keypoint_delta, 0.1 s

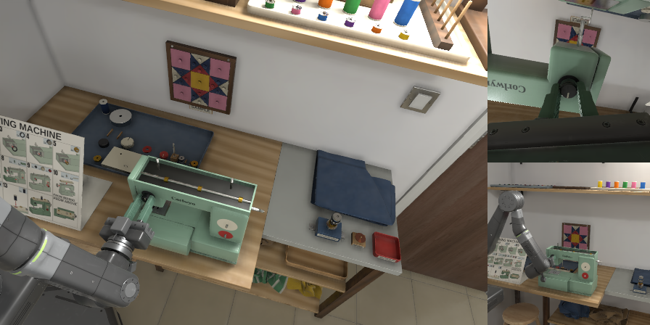R -173 687 416, 24 -1 97, -94 26 23, 24. Base. Camera 892, 9 77 63, 99 -12 0

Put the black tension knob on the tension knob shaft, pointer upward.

R500501503479507505524494494 B500500500
